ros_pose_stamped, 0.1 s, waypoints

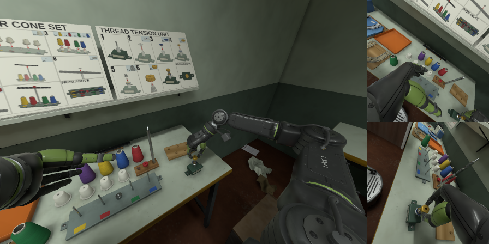R 415 -340 879, 0 1 -100, 43 90 1, 10, tips 15 29 124, 15 64 125, 6 44 65, -10 42 58, -21 41 53. L 377 6 1105, 33 -74 -58, -72 -60 36, 96, tips 15 12 123, 21 -106 124, 4 -106 125, -13 -107 122, -28 -104 102. Base. Camera 96 -53 1319, 71 -49 -50, -57 -82 0
right_pose: {position: {x: 0.4147, y: -0.3402, z: 0.8789}, orientation: {x: -0.219, y: -0.976, z: -0.006, w: 0.001}}
right_gripper: {position: 0.0100}
right_thumb: {thumb_x: 0.0150, thumb_y: 0.0295, thumb_z: 0.1243}
right_index: {index_x: 0.0151, index_y: 0.0644, index_z: 0.1251}
right_middle: {middle_x: 0.0064, middle_y: 0.0445, middle_z: 0.0647}
right_ring: {ring_x: -0.0103, ring_y: 0.0420, ring_z: 0.0578}
right_little: {little_x: -0.0214, little_y: 0.0411, little_z: 0.0526}
left_pose: {position: {x: 0.3766, y: 0.0057, z: 1.1051}, orientation: {x: 0.836, y: -0.304, z: 0.317, w: 0.329}}
left_gripper: {position: 0.0960}
left_thumb: {thumb_x: 0.0150, thumb_y: 0.0120, thumb_z: 0.1231}
left_index: {index_x: 0.0211, index_y: -0.1057, index_z: 0.1242}
left_middle: {middle_x: 0.0040, middle_y: -0.1062, middle_z: 0.1253}
left_ring: {ring_x: -0.0126, ring_y: -0.1069, ring_z: 0.1215}
left_little: {little_x: -0.0282, little_y: -0.1044, little_z: 0.1022}
base: {forward: 0.0000, left: 0.0000, turn_left: 0.000}

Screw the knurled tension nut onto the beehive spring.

right_pose: {position: {x: 0.4147, y: -0.3405, z: 0.8758}, orientation: {x: -0.222, y: -0.975, z: -0.006, w: 0.000}}
right_gripper: {position: 0.0000}
right_thumb: {thumb_x: 0.0153, thumb_y: 0.0359, thumb_z: 0.1229}
right_index: {index_x: 0.0154, index_y: 0.0573, index_z: 0.1234}
right_middle: {middle_x: 0.0063, middle_y: 0.0446, middle_z: 0.0648}
right_ring: {ring_x: -0.0095, ring_y: 0.0415, ring_z: 0.0583}
right_little: {little_x: -0.0209, little_y: 0.0411, little_z: 0.0525}
left_pose: {position: {x: 0.3764, y: 0.0058, z: 1.1052}, orientation: {x: 0.836, y: -0.304, z: 0.318, w: 0.330}}
base: {forward: -0.0006, left: 0.0001, turn_left: 0.000}
